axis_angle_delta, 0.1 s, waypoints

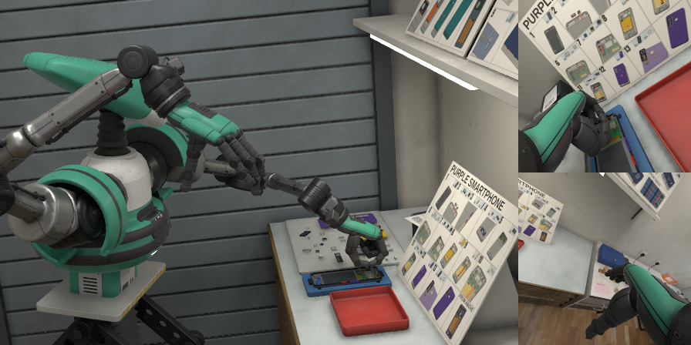R 415 -413 1301, 0 0 -100, 100 0 0, 96, tips 15 -12 123, 21 106 124, 4 106 125, -13 107 122, -28 104 102. L 536 241 892, 6 1 -100, -93 -35 -6, 0, tips 18 -40 107, 19 -52 108, 6 -44 74, -10 -40 66, -22 -39 60. Base. Camera 797 -1554 1650, -26 93 -27, 96 25 -9

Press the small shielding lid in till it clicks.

right position: -0.1 0.0 0.0; rotation: -0.33 -0.93 0.13 0.1
left position: 0.0 0.0 -1.0; rotation: 0.40 0.90 0.17 0.3; gripper: 0.1; thumb: 0.0 0.0 -0.1; index: 0.0 0.2 -0.1; middle: 0.0 0.0 0.0; ring: 0.0 0.0 0.0; little: 0.0 0.0 0.0
